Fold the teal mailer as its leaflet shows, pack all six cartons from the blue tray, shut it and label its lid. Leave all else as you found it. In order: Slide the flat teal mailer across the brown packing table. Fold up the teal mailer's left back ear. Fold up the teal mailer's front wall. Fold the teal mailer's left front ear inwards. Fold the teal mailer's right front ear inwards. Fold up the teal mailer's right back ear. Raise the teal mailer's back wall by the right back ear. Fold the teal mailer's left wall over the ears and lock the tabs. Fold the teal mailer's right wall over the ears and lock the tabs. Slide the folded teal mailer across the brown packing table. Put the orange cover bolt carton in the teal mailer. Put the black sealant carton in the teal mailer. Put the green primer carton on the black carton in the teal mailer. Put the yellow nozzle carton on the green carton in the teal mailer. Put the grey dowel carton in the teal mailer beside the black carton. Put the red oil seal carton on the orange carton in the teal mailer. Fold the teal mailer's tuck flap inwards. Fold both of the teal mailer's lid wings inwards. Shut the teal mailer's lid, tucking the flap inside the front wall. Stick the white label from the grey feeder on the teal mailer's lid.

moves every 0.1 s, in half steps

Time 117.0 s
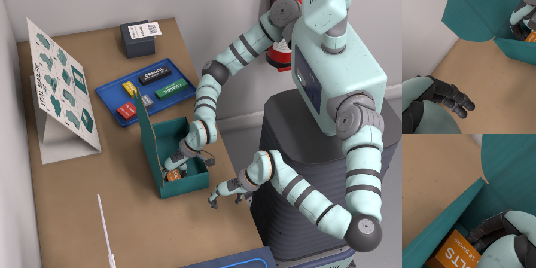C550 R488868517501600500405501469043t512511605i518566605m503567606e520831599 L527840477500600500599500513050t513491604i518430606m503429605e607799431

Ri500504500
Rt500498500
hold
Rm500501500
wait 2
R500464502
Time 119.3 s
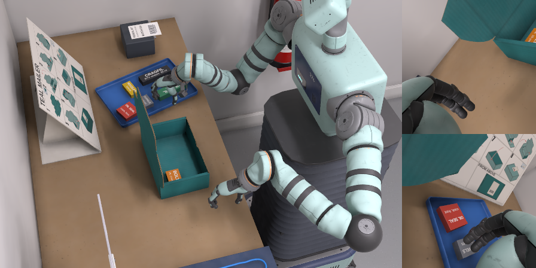C550 R478846584501600499410501544052t512507605i518572605m503572605e540851611 L527840477500600500599500513050t513491604i518430606m503429605e607799431

R469512606502538502500e492500546
R469512606502538500500e492496546
R471512607502538500500e494496536
R475514607502538502500e497498526
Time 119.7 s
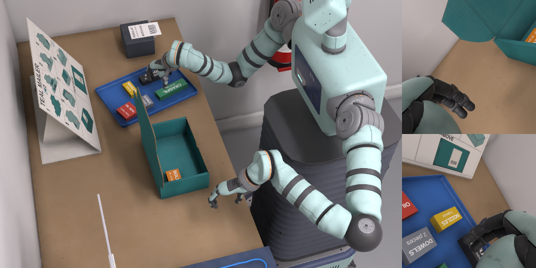C550 R471849607501600499426501567052t512507605i518572605m503572605e539851619 L527840477500600500599500513050t513491604i518430606m503429605e607799431

R477518607502538502500e499500522
R481518607500536500500e495494532
R485516601500534500500e494492542
R493508562502522502500
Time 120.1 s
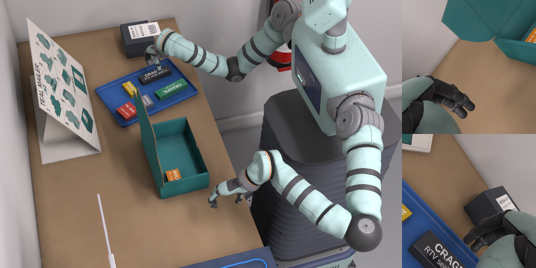C550 R466853630501600499447502585052t512507605i518572605m503572605e538850626 L527840477500600500599500513050t513491604i518430606m503429605e607799431

hold
hold
R502496500
R502502502
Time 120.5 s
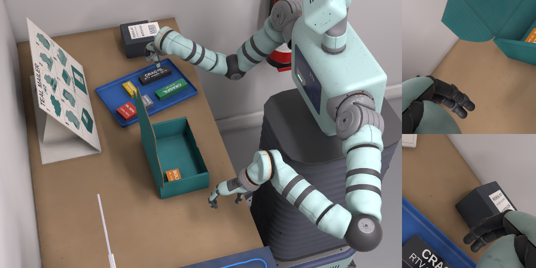C550 R466854632500600500450500587052t512507605i518572605m503572605e538850627 L527840477500600500599500513050t513491604i518430606m503429605e607799431

R504524504500496500500
R506544504500494500500
R504544504500494500500
R502536504
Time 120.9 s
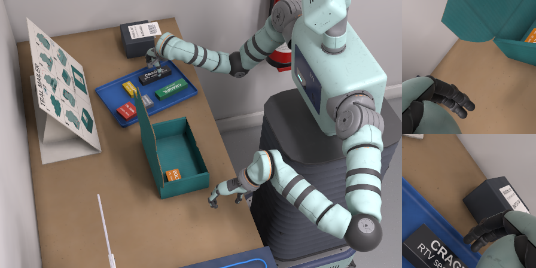C550 R466861633500600500447500585052t512507605i518572605m503572605e542852633 L527840477500600500599500513050t513491604i518430606m503429605e607799431

R502532502
R502526500e509500522
R502514500
hold
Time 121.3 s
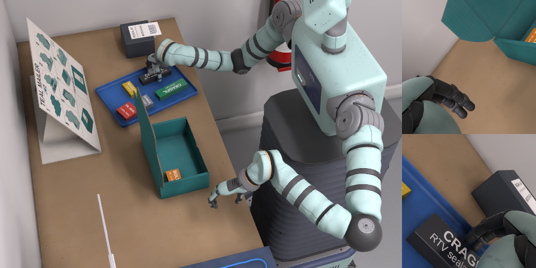C550 R466868633500600500447500585052t512507605i518572605m503572605e544852636 L527840477500600500599500513050t513491604i518430606m503429605e607799431

hold
Rt500503500i500497500m500497500
Rt500505500i500495500m500495500
Rm500495500
Rt500504500i500495500m500495500
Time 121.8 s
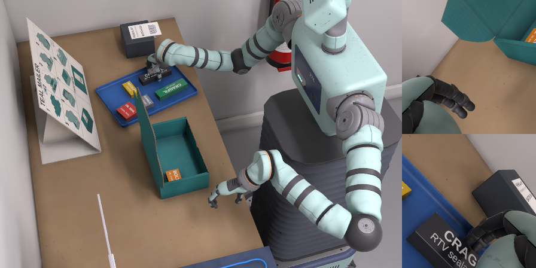C550 R466868633500600500447500585044t513511605i518568605m503567605e544852636 L527840477500600500599500513050t513491604i518430606m503429605e607799431

Rt500504500i500495500m500495500
Rt500504500i500495500m500495500
Rt500504500i500495500m500495500
Rt500504500i500495500m500495500
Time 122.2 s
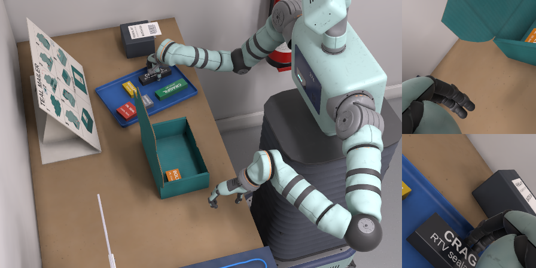C550 R466868633500600500447500585034t513515605i518562605m503561606e544852636 L527840477500600500599500513050t513491604i518430606m503429605e607799431

Rt500504500i500494500m500494500
Rt500501500i500499500m500499500
Rt500508499i499496499m500498499
Rt501514497i499493498m500497498
Rt501518496i499490498m500495498
Ri500490497
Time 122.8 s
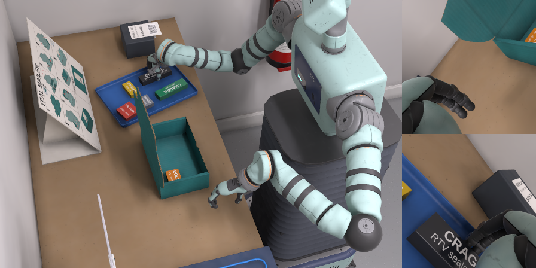C550 R466868633500600500447500585029t513518605i517559605m503560605e544852636 L527840477500600500599500513050t513491604i518430606m503429605e607799431

Rt501517496i500488497m500493498
hold
hold
R502464502
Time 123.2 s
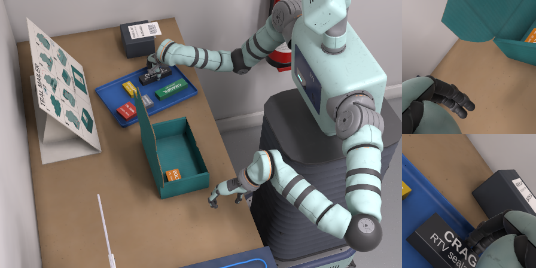C550 R466867633501600500447500585029t513517605i518559605m503559605e544852636 L527840477500600500599500513050t513491604i518430606m503429605e607799431

R502432498500498500500
R505424474500490500500
R510430452502482500500
R513452429502472500500e490500460
